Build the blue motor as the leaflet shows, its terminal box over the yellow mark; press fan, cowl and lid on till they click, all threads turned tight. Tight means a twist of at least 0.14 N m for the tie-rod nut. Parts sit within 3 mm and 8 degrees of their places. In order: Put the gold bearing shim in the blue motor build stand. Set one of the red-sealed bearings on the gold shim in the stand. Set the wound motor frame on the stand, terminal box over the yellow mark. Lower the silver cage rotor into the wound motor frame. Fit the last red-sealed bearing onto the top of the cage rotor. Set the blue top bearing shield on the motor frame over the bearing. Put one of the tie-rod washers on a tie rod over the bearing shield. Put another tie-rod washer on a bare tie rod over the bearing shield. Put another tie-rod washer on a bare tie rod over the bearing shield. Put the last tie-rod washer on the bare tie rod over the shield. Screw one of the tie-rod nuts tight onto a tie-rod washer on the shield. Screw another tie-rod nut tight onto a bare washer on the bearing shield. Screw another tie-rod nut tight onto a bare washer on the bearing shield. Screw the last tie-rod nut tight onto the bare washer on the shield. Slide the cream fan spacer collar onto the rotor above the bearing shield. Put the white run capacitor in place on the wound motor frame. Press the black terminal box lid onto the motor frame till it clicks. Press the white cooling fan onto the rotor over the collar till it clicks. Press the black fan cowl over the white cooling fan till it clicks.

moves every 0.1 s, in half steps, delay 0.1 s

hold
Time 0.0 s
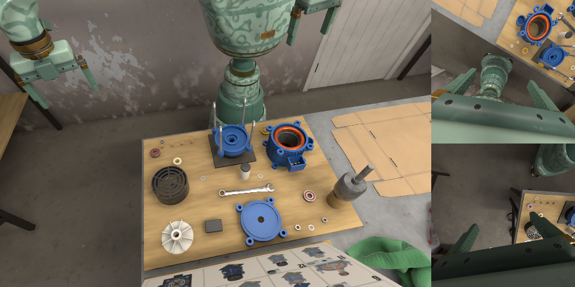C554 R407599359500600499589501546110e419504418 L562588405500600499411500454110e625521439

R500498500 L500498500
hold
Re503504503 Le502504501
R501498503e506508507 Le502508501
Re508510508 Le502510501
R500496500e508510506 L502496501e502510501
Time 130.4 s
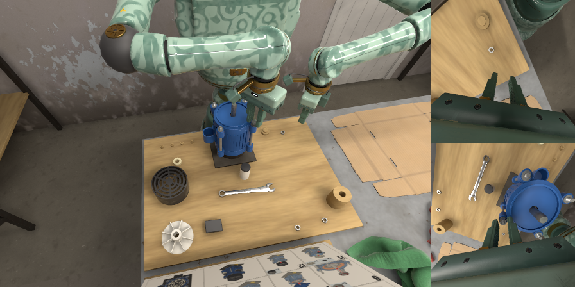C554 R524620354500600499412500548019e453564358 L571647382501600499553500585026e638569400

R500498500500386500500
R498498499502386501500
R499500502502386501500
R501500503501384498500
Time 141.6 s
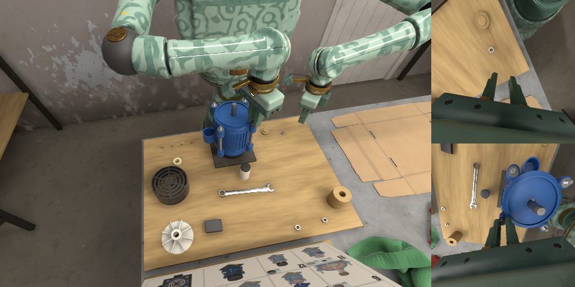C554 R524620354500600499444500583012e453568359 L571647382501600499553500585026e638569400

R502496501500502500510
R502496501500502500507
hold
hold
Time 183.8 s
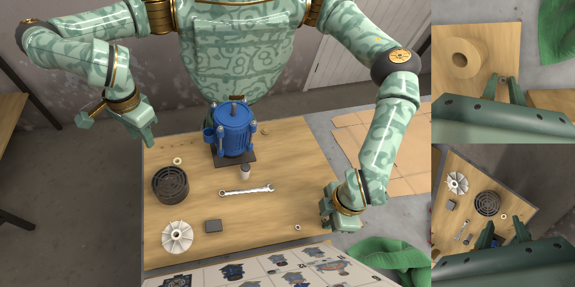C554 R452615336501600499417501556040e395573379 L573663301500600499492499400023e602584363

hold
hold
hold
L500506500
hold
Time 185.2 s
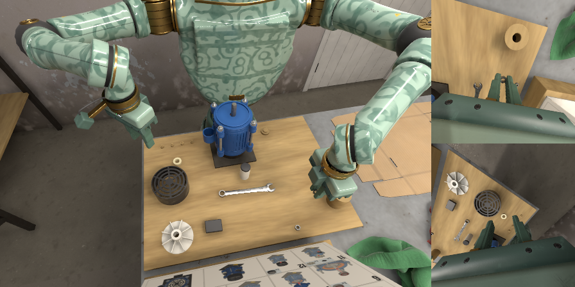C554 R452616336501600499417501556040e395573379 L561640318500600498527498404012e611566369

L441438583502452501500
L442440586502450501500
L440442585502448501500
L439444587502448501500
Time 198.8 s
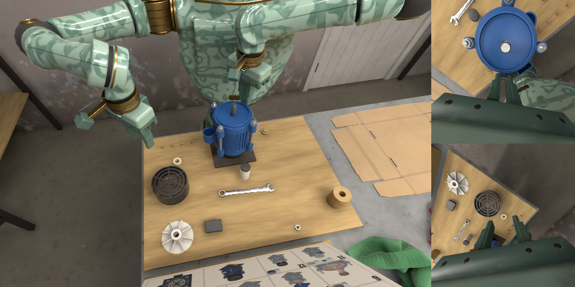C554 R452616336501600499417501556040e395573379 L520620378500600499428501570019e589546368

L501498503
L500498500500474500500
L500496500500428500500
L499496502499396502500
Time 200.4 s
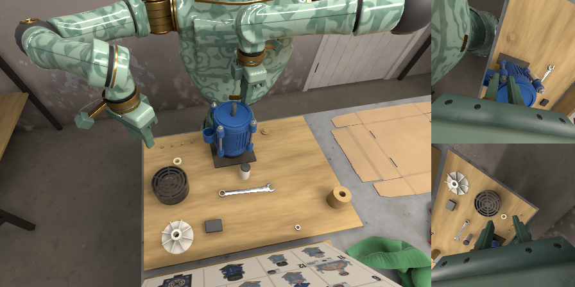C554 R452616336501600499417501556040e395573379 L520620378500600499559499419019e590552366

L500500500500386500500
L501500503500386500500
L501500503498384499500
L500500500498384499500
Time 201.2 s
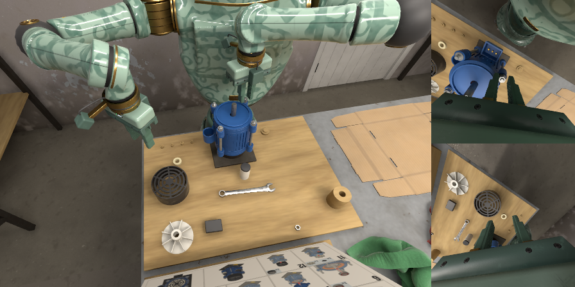C554 R452616336501600499417501556040e395573379 L520620378500600498577501564019e590558364

L500500500500386500500
L502502501500412500500
L502502501500456500500
L499502502500488500481
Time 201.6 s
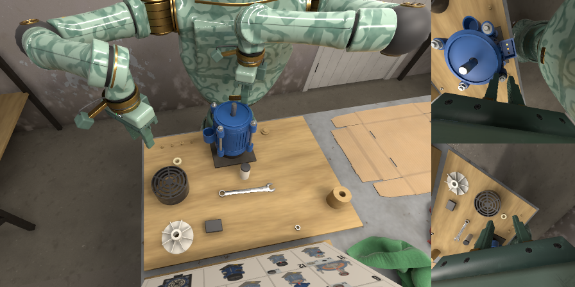C554 R452616336501600499417501556040e395573379 L520620378500600499525501597019e590561363

hold
hold
hold
L502502505500528500500
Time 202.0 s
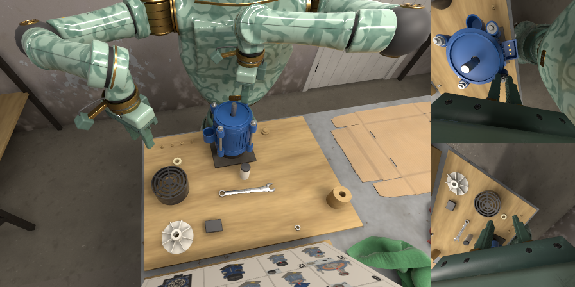C554 R452616336501600499417501556040e395573379 L520620378500600498524502597012e590561363

L502502505500574500500
L502502505501606498500
L502502505501616498500
L502502505501618498500
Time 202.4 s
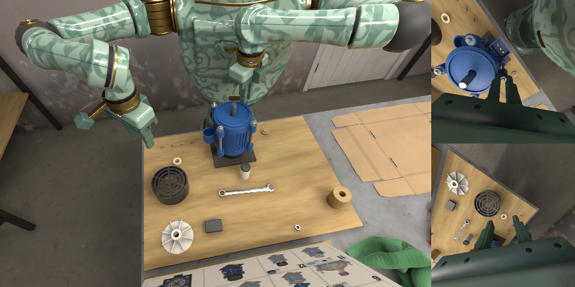C554 R452616336501600499417501556040e395573379 L520620378500600498580501561012e591558364

L502502505501618498500
L502500505501618498500
L502500505501618498500
L502500505501618498500
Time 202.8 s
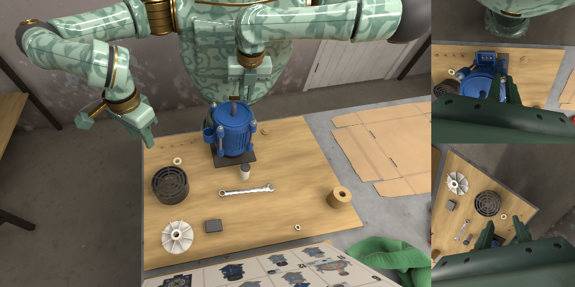C554 R452616336501600500417501556040e395573379 L520620378499600498598500478012e591554365

L502500505499618497500
L502500505499618497500
L502500505501618498500
L502500505501618498500
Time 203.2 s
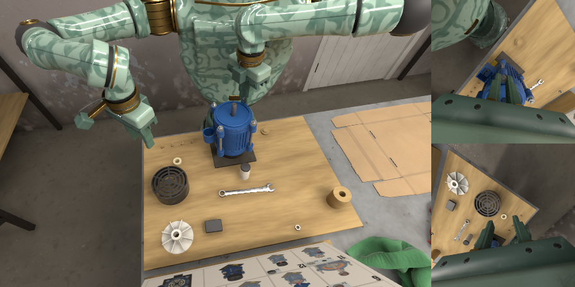C554 R452616336501600499417501556040e395573379 L520620378499600498546498411012e590551366

L502500505501618498500
L502500505501618498500
L502500505501618498500
L502500505502618496500
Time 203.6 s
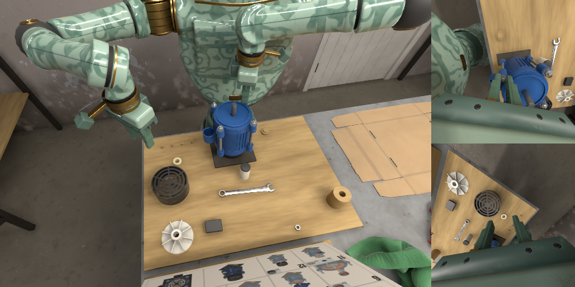C554 R452616336501600499417501556040e395573379 L520620378499600498461497408012e590549367

L502500505502618496500
L502500505501618498500
L502500505501618498500
L502500505502618496500
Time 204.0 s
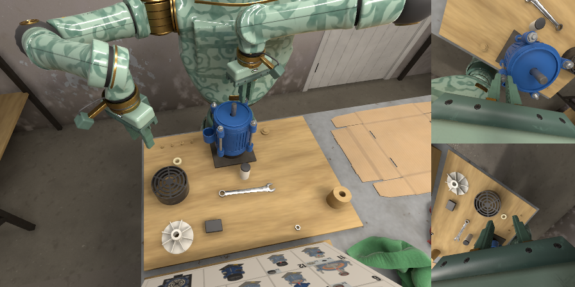C554 R452616336501600499417501556040e395573379 L520620378499600498405498470012e590547368

L502500505502618496500
L502500505502618496500
L502500505501618498500
L502500505501592498500
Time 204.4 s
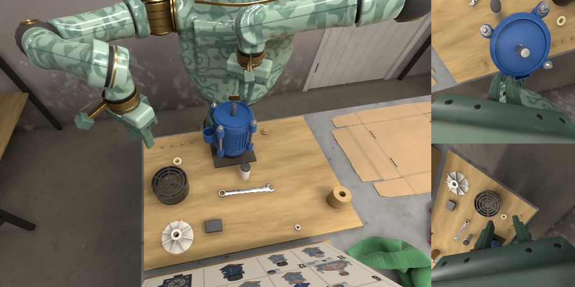C554 R452616336501600499417501556040e395573379 L520620378499600498416501554012e589546368

L502500505501546498500
hold
hold
L502500505501502498510
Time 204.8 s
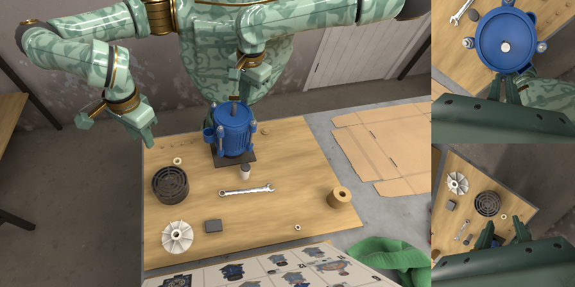C554 R452616336501600499417501556040e395573379 L520620378500600498428501569012e589546368

L502500505501502498507
L501498503500492500500
L500496500500452500500
L500496500500410500500
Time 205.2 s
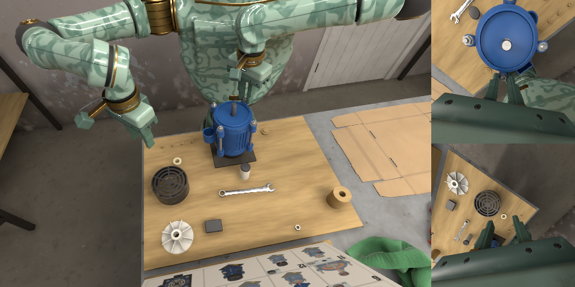C554 R452616336501600499417501556040e395573379 L520620378500600499418501558019e589546368

L499498502500390500500
L501500503500384500500
L502500501500384500500
L500498500499384502500
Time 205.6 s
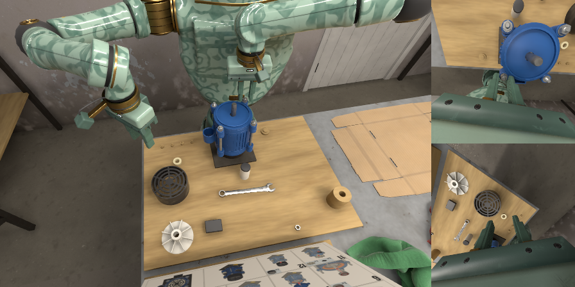C554 R452616336501600499417501556040e395573379 L520620378501600499403500477019e589547368

L500498500499384502500
L499500502500386500500
L499500502500386500500
L499500502499384502500e498504499
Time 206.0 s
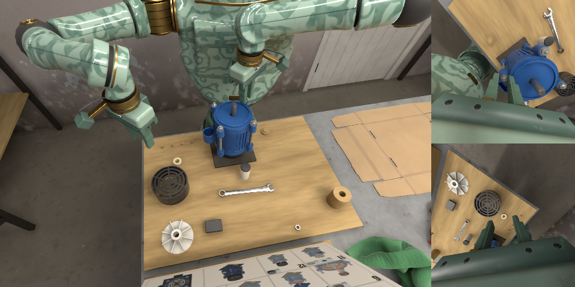C554 R452616336501600499417501556040e395573379 L520620378500600499455499411019e589549367

L502500501499384502500
L502498501500386500500
L502498501500386500500
L499500502498384499500
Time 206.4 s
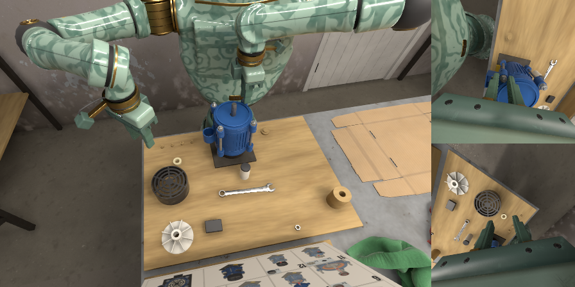C554 R452616336501600499417501556040e395573379 L520620378500600499540499408019e590550366

L499500502500384500500
L500500500499384502500
L500500500499386502500
L501500503500386500500
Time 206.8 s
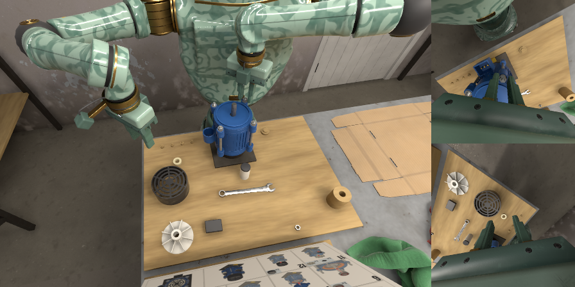C554 R452616336501600499417501556040e395573379 L520620378500600499596500472019e590553365

L499498502500384500500
L500498500500384500500
L502500501500386500500
L502500501500386500500
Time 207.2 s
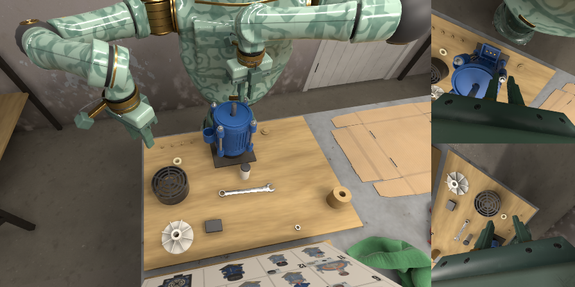C554 R452616336501600499417501556040e395573379 L520620378500600499583501555019e591557364

L499502502500384500500
L499504502498392499500
L501502503500434500500
L502504501500476500481
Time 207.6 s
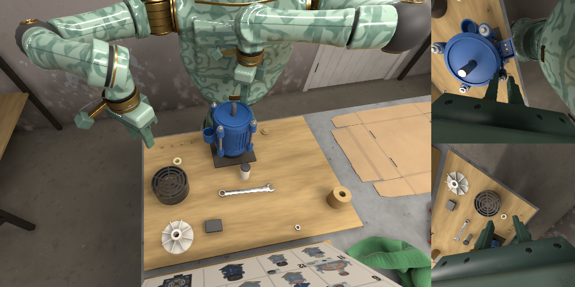C554 R452616336501600499417501556040e395573379 L520620378500600498527502596019e590560363

hold
hold
hold
L505504504501508498500
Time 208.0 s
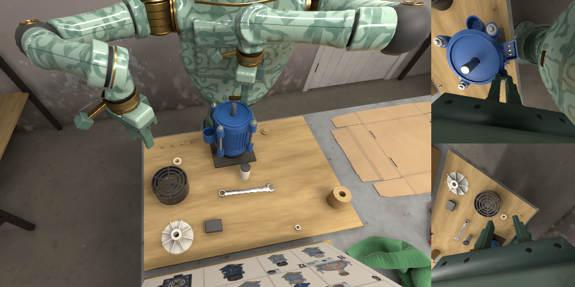C554 R452616336501600499417501556040e395573379 L519620378500600498524502597012e590560363

L505504504501548498500
L505504504501588498500
L505504504501606498500
L505502504501612498500
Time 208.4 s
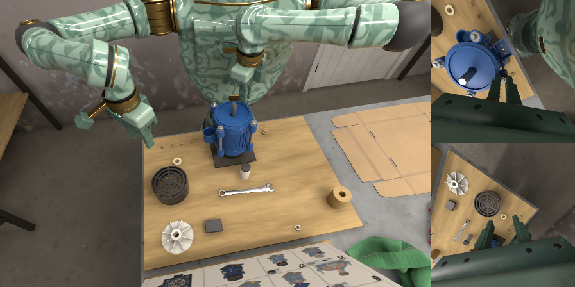C554 R452616336501600499417501556040e395573379 L519620378499600498570502571012e591558364

L506502502499612497500
L504502502499612497500
L504502502500612496500
L504502502501612498500
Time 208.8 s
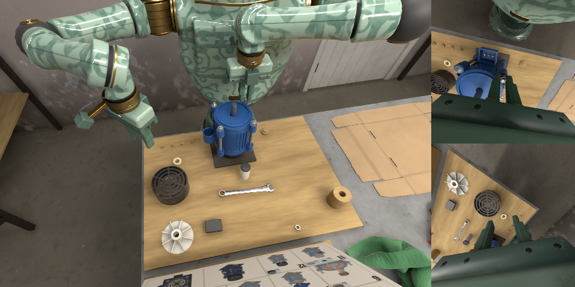C554 R452616336501600499417501556040e395573379 L520620378500600498600500496012e590554365

L502502501501612498500
L501502503501612498500
L501502503501610498500
L501502503501612498500
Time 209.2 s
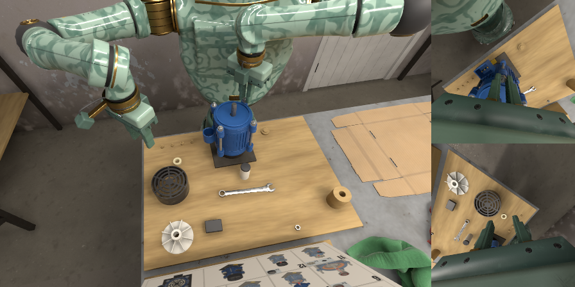C554 R453616336501600499417501556040e395573379 L520620378500600499566499425012e590552366

L501502503500612500500
L501502503500612500500
L500502504501612498500
L500502504501612498500
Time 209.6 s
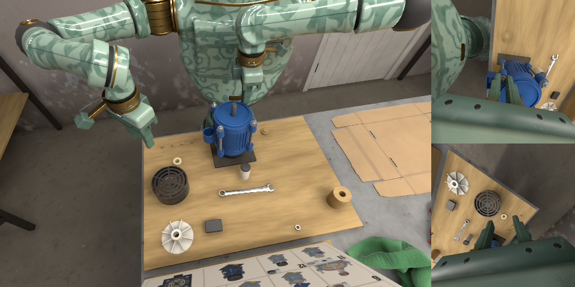C554 R452616336501600499417501556040e395573379 L520620378500600498489499401012e590549367

L500502504500612500500
L499502506501612498500
L499502506501612498500
L499502506501612498500
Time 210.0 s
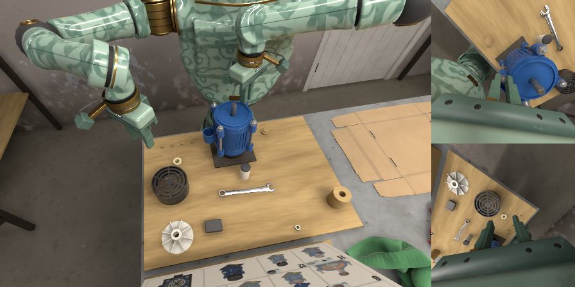C554 R452616336501600499417501556040e395573379 L520620377500600498420498440012e589548368

L499502506501614498500
L501502507503614497500
L501502507503612497500
L501502507502604496500
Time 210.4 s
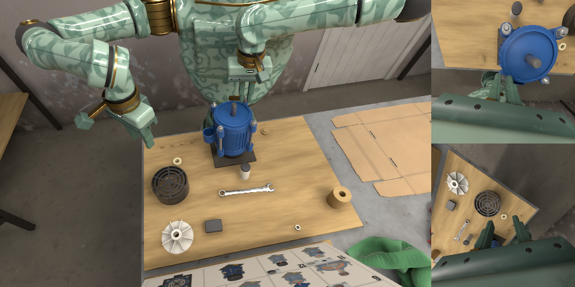C554 R452616336501600499417501556040e395573379 L520620377499600498402500518012e589546368

L503502508502568496500
L502502505503530499500
L502502505
hold
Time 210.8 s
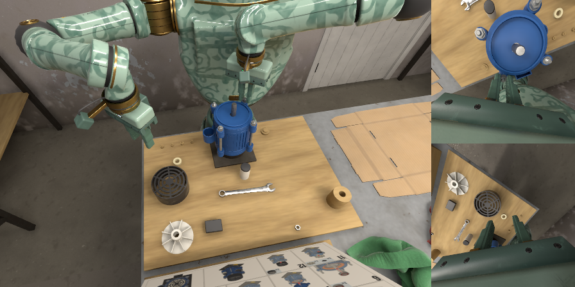C554 R452616336501600499417501556040e395573379 L520620378500600498411501545013e589546368

L502502505501504498510
L502502505501504498504
hold
hold
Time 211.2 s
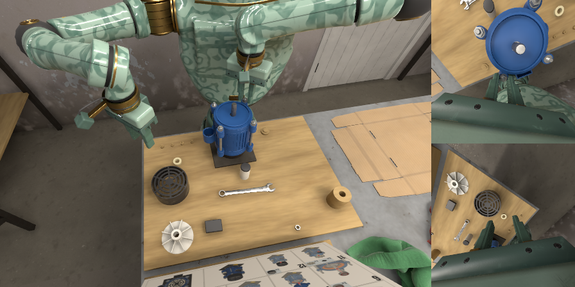C554 R452616336501600499417501556040e395573379 L520621378500600498411501546017e589546368

hold
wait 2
L500470500
L502442494500494500500
L510432476500476500500
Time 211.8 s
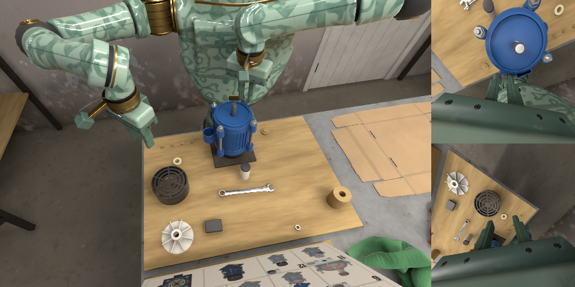C554 R452616336501600499417501556040e395573379 L520616378501600499411501546017e590543370

L520436452500456500500
L533468423499434502500
L540504402499414502500
L544532397500408500500
